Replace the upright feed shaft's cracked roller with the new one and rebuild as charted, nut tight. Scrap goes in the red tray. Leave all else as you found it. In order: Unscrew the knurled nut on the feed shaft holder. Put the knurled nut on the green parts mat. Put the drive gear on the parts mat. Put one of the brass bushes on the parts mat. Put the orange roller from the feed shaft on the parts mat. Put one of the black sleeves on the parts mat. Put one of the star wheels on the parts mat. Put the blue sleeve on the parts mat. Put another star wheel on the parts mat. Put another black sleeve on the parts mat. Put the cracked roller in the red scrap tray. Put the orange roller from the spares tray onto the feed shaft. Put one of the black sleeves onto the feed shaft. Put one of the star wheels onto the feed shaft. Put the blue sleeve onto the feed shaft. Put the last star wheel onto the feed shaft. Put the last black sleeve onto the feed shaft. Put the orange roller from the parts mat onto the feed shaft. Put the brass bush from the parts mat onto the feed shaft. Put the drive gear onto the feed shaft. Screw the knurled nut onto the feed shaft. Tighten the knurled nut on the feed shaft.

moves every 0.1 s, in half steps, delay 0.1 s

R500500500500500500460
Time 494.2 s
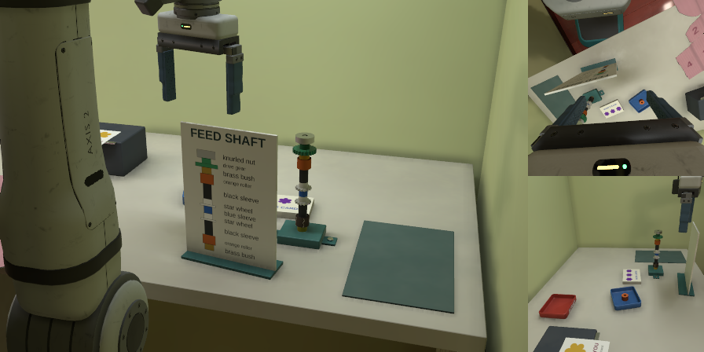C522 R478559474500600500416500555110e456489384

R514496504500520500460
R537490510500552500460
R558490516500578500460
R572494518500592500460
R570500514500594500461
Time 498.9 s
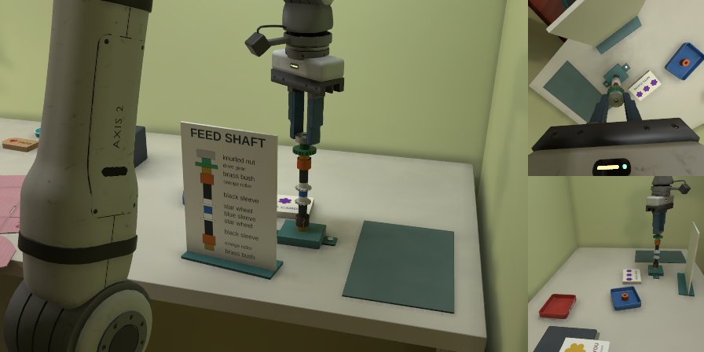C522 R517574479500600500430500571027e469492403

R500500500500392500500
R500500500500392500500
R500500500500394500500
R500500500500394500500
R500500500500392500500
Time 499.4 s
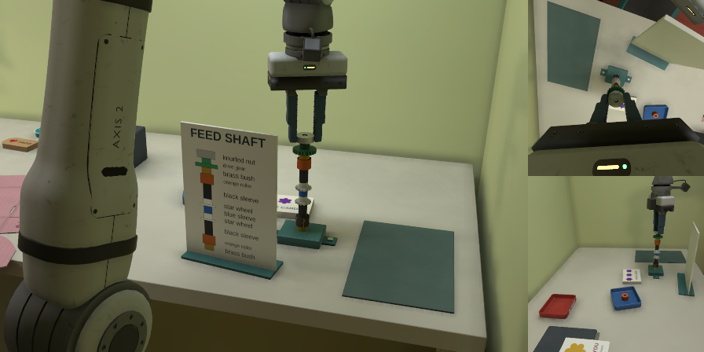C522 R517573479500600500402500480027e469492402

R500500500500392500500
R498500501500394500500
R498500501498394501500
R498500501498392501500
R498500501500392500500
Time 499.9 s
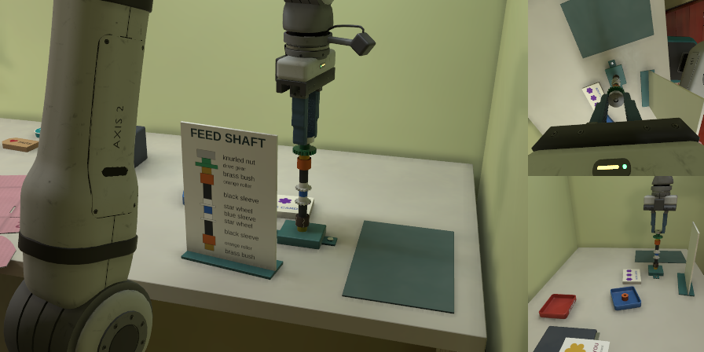C522 R517573479500600500464500407027e469492402

R498498501500392500500
R498496501500394500500
R498494501500400500500
R498494501500436500500
hold
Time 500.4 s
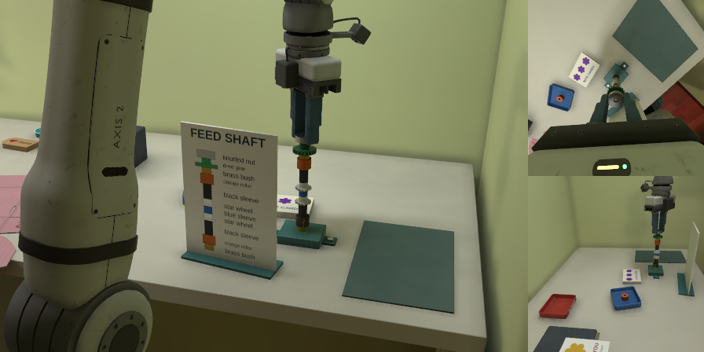C522 R517573479500600500554500416027e469492402

hold
hold
R500494500500500500510
R500494500500500500508
hold
hold
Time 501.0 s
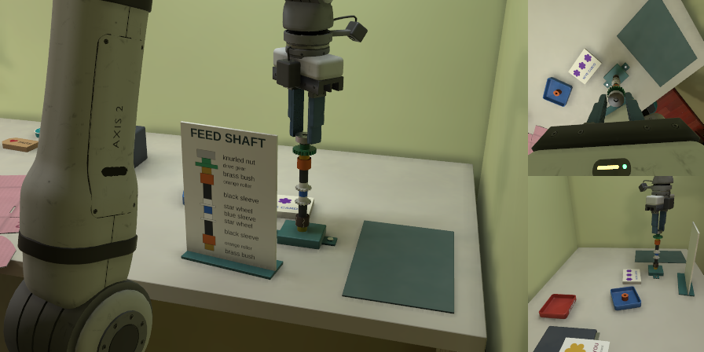C522 R517573479500600501558500419035e469492402

R500502500498526501500
R500500500500570500500
R500500500500602500500
R499500498500612500500
R500500500500614500500
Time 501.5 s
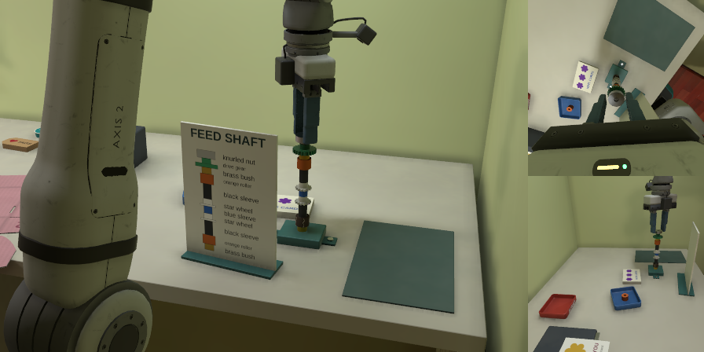C522 R517573479500600500517500401035e469492402

R500500500500614500500
R500500500500614500500
R500500500500614500500
R500500500500612500500
R500500500500612500500
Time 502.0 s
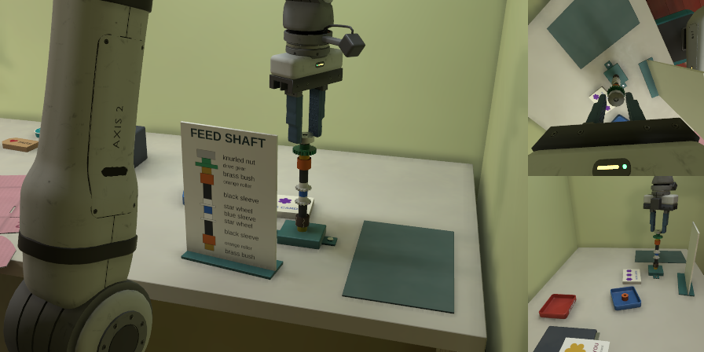C522 R517573479500600500422500437035e469492402

R500500500500614500500
R500500500500614500500
R500500500500614500500
R500500500500612500500
R500500500500612500500
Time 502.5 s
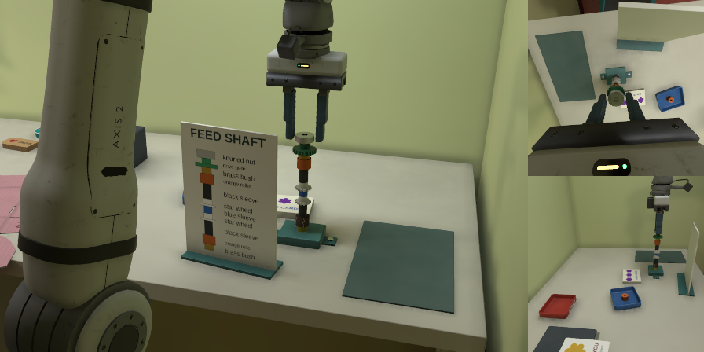C522 R517573479500600500407500537035e469492402

R500500500500614500500
R500500500500614500500
R500500500500614500500
R500500500500612500500
R500500500500612500500
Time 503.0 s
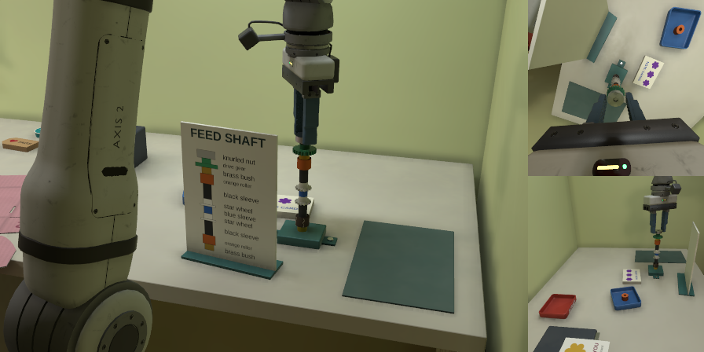C522 R517573479500600500486500599035e469492403

R500500500500614500500
R499500498500614500500
R499500498500614500500
R500500500502614499500
R500500500502612499500
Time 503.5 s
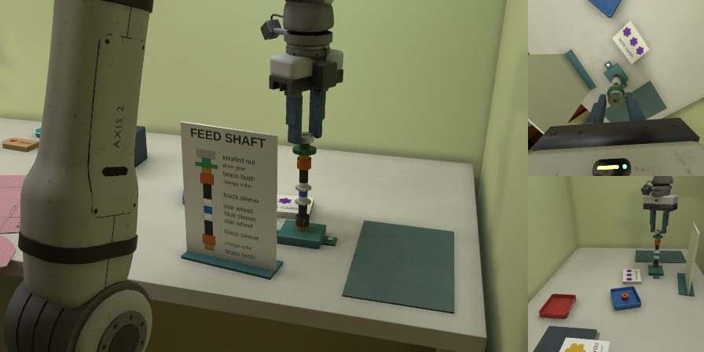C522 R517573479500600500580500561035e469492403

R500500500500612500500
R500500500500588500486
R500500500500544500500
hold
R500500500
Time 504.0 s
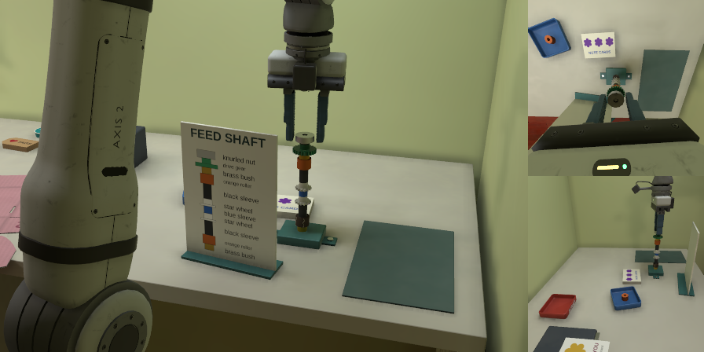C522 R517573479500600500599500483033e469492402

hold
hold
R500500500500474500493
R500500500500430500500
R500500500500398500500
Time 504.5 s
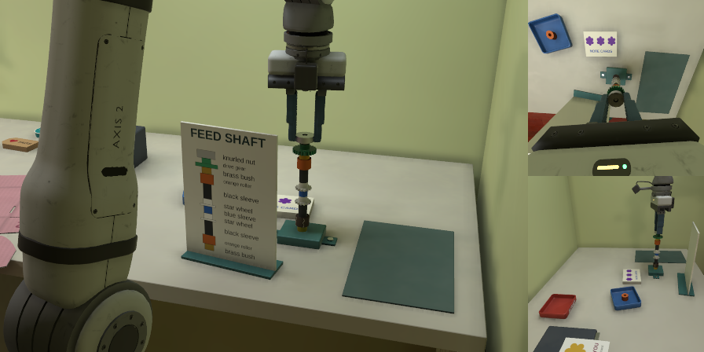C522 R517573479500600500600500497027e469492402

R500500500500388500500
R500500500500386500500
R500500500500386500500
R500500500500388500500
R500500500500388500500
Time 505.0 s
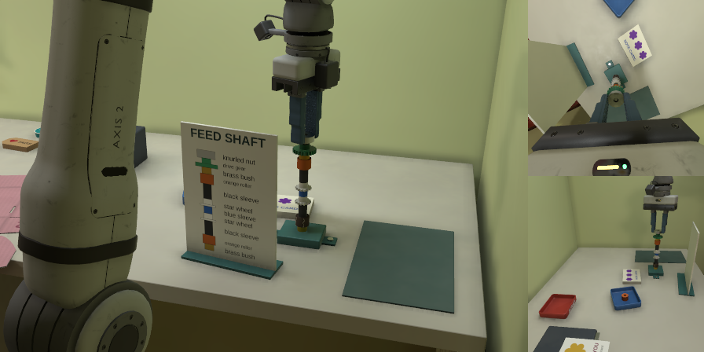C522 R517573479500600500553500585027e469492402

R500500500500386500500
R500500500500386500500
R500500500500386500500
R500500500500386500500
R500500500500386500500
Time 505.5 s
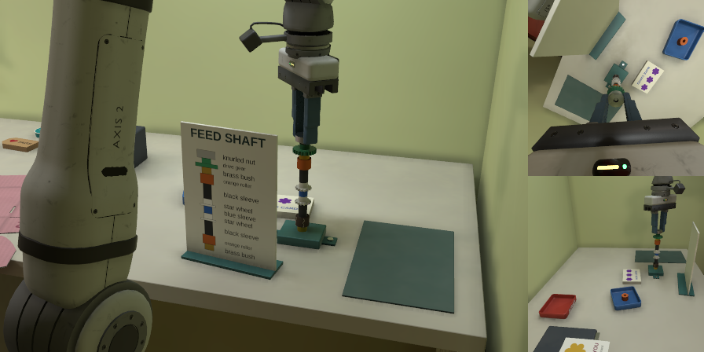C522 R517573479500600500452500588027e469492403

R500500500500386500500
R500500500500388500500
R500500500500388500500
R500500500500386500500
R500500500500386500500
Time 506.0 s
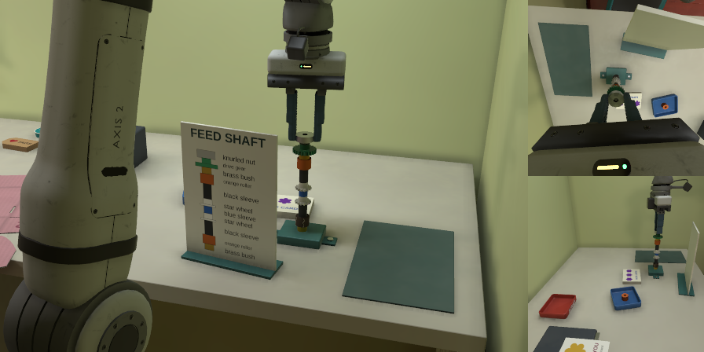C522 R517573479500600500400500502027e469492403

R500500500500386500500
R500500500500386500500
R500500500500386500500
R500500500500388500500
R500500500500388500500
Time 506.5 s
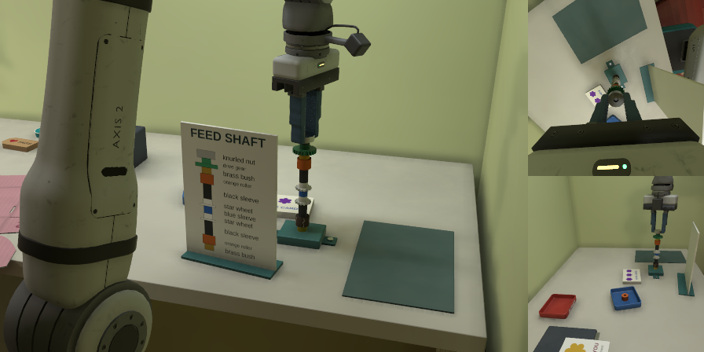C522 R517573479500600500450500414027e469492402

R500500500500386500500
R500498500500386500500
R500496500500386500500
R500496500500412500500
R500496500500456500500
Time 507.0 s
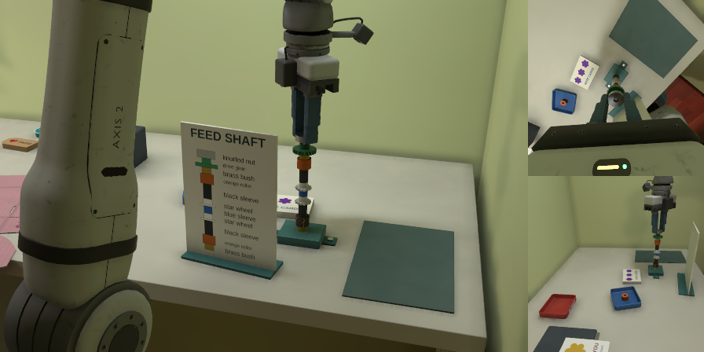C522 R517573479500600500549500413027e469492402

hold
hold
R500496500500500500510
R500496500500500500508
hold
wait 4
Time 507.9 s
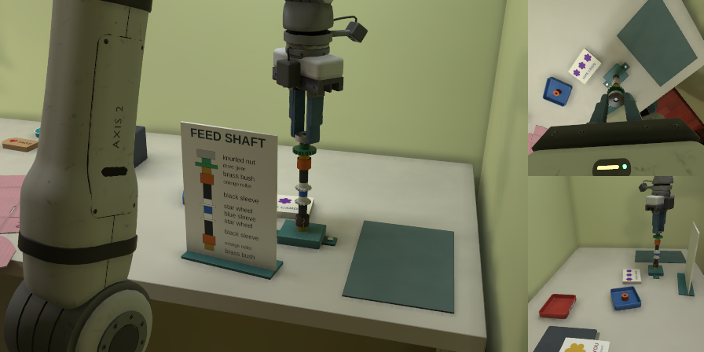C522 R517573479500600500558500419028e469492402

hold
R500500500498508501500
R500500500498548501500
R500500500500590500500
R500500500500610500500
